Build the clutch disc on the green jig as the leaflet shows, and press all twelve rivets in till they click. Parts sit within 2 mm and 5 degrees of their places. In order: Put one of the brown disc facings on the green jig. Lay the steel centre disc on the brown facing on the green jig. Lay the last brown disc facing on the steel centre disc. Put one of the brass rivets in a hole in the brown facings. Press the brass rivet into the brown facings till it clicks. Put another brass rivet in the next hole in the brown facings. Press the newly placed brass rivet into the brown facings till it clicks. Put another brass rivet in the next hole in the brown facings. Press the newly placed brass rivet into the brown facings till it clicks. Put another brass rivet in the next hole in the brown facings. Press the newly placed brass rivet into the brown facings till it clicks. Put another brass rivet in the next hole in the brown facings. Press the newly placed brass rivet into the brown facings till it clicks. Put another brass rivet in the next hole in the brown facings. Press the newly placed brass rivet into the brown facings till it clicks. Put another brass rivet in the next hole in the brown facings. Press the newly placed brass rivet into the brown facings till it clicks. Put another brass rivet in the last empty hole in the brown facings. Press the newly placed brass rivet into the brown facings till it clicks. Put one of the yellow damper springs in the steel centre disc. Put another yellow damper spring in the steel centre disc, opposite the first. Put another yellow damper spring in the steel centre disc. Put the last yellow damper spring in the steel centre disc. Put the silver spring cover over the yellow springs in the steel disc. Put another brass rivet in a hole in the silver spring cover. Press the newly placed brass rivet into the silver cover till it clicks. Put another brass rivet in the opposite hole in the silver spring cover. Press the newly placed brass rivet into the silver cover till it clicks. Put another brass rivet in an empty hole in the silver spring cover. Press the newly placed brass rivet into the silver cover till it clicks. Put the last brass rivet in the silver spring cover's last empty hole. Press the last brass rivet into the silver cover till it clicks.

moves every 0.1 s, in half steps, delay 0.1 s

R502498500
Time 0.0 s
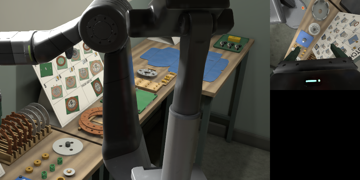C526 R404651504500600500402500478110e488566475

B501498502
B505492506
B511485511
B517477517
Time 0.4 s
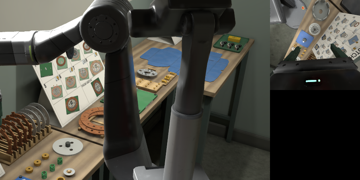C526 R405651504500600500403500477110e489566476

R504500506 B522470522
B526464527
B530459531
B533455535
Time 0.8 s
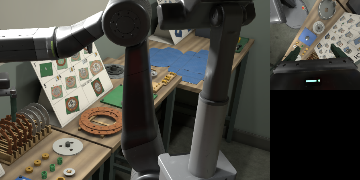C526 R414651509500600500405500470110e499566486

R500500502 B536451538
B539448540
B541446541
B541446542
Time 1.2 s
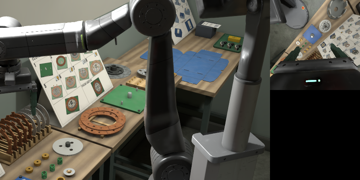C526 R426651518500600500409500459110e512566504

B541446542
B540447540
B538449538
B535453536
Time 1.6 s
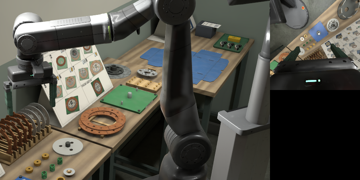C526 R437651530500600500415500448110e525566527

B532457533
B528462529
B523468525
B518474520
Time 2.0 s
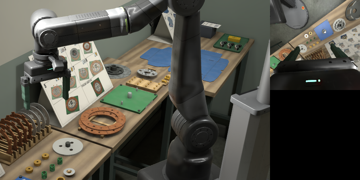C526 R445651539500600500420500440110e533566546

B513481514
B508489509
B503495504
B501494504
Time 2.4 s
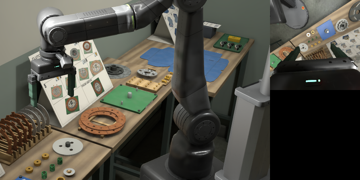C526 R448651543500600500423500437110e536566555

B502487508
B504477514
B505468519
B507460524
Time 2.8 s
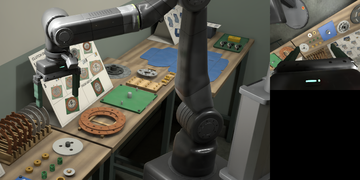C526 R453651544500600500425500434110e540566558

B508453528
B509446532
B511441536
B512438539
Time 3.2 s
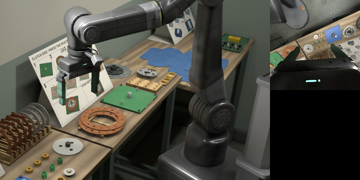C526 R469651551500600500431500428110e553566572

B512435540
B512433541
B512433541
B512434540
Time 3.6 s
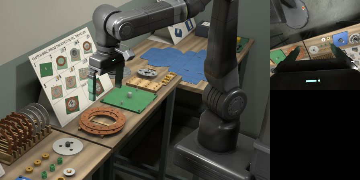C526 R488651561500600500440500420110e568566592

B512436539
B512440537
B510445534
B509450531
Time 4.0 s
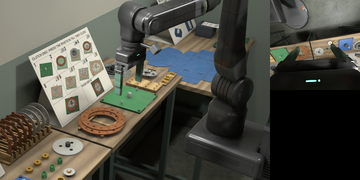C526 R505651574500600500450500413110e581566614

B507457527
B506465522
B504473516
B503481511
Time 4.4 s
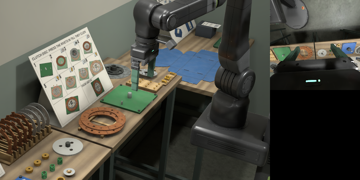C526 R515651583500600500457500410110e589566630

B502490506
hold
hold
hold
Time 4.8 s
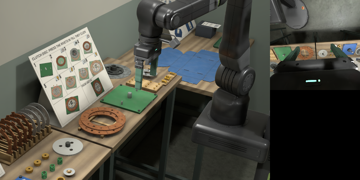C526 R517651585500600500458500409110e590566634

hold
R500500506500500500460
R497508512500500500460
R492518525500500500460
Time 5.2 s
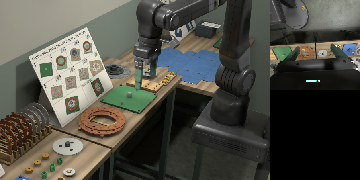C526 R516651585500600500458500409110e590566634

R485532545500500500460
R479546564500500500467
R476556574
R474560578
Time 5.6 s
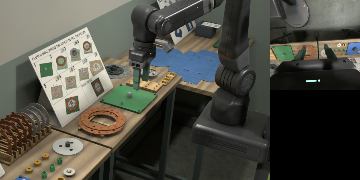C526 R513660596501600500458501409054e589566635

R472560578
R472560578500502502500
R472560578
R474558580
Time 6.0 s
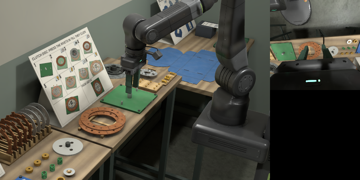C526 R506673613500600500458500409048e583567637

R474560578
R474560578
R472560578
R472560578
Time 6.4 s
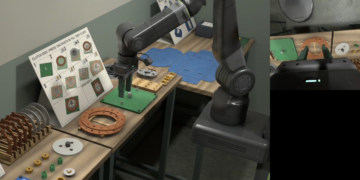C526 R500687630500600500458500409048e573570638

R472560578
R474558578
R474558576
R476560572
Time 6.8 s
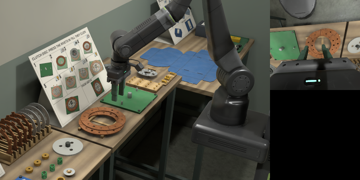C526 R494700647500600500458500409048e560575641

R481564560500502500500
R485564543
R492550525
R499534512
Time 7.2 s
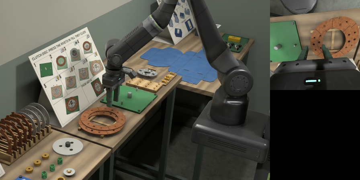C526 R489715659501600499457500410048e546582646

R502516504
hold
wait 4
R504496500
hold
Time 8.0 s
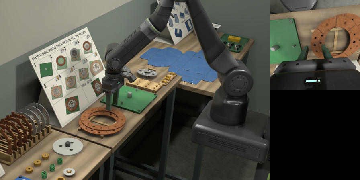C526 R489718659500600500457500410048e542585647

hold
hold
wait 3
R502508500
R504516500
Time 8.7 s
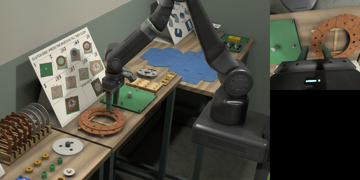C526 R489718659500600500457500410048e543585647

R504520502
R504518502
R504510502
hold
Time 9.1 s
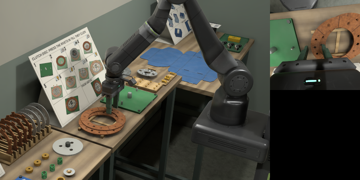C526 R489722659500600500457500410048e540587647

hold
R502498500500500502460
R502498500500500502460
R502498500500500500460
R502498500500500500465
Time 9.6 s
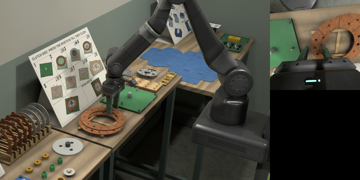C526 R490722659500600500457500410036e540587646

hold
R502486502
R505472508
R518466531
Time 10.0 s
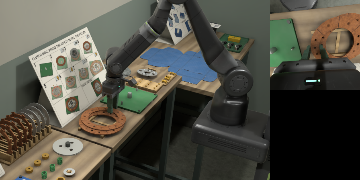C526 R489721660500600500457500410031e541586647

R533470560
R541480583
R547492593
R550498594
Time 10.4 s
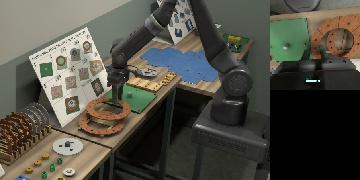C526 R495715671500600500457500410031e547582653

R550500594
R548498595
R550498594
R549500592
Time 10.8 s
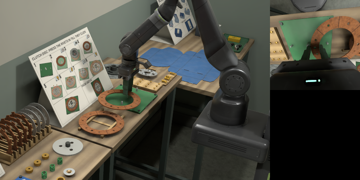C526 R505715692500600500457499410031e550580665

R543504583
R529510558
R516516531
R507510511
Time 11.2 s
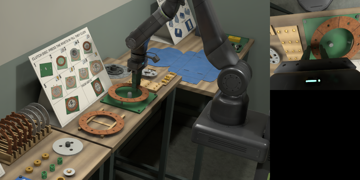C526 R514717710500600500457499410031e553581675

R504502502
hold
hold
hold
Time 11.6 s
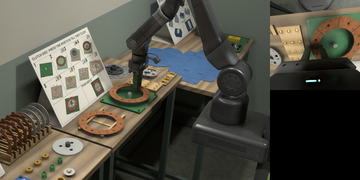C526 R515718711500600500457500410031e552582676

hold
R500500498
hold
hold
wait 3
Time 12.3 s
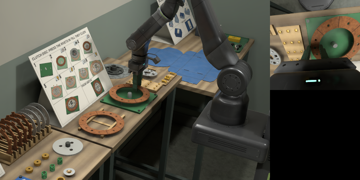C526 R515719711500600500457500410031e551582676

hold
R504500502
R506504504
R504510502
R502516500
R502518498
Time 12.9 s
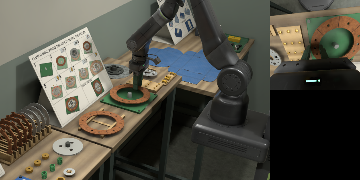C526 R515720712500600500457500410031e551583677

R502516498
R502508498
hold
R502498500
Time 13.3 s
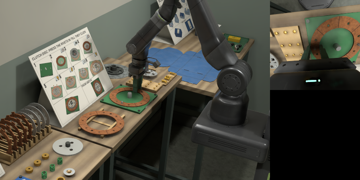C526 R515723711500600500456500410031e548585678

hold
R502498500500500500511
hold
hold
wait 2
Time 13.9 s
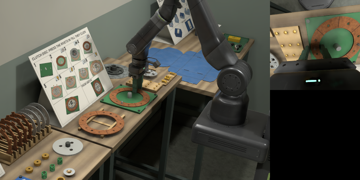C526 R515723712500600500456500410042e548585678

R502486498
R500470502500500500510
R490456521
R479452542
R467468565
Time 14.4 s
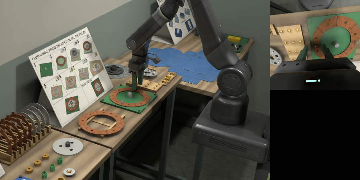C526 R514718713500600500456500410052e552582677

R458488582
R455500590
R455500590
R457498588
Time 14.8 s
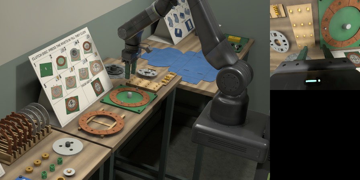C526 R505714730500600500456500410052e549587685

R457498588
R455498588
R455500586
R456500584
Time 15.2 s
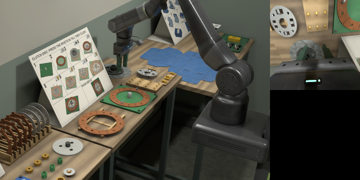C526 R495714750500600500456500410052e543597696

R462504575
R476510550
R488516523
R496510506
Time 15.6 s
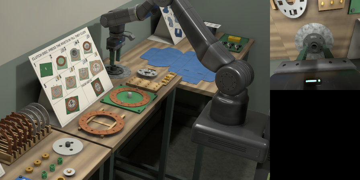C526 R487715766500600500456500410052e538608705

hold
R500498498500498500500
hold
R502500498
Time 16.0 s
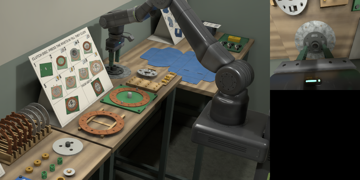C526 R486717767500600500457500410052e537610706

hold
hold
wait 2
R500510498
R500524498
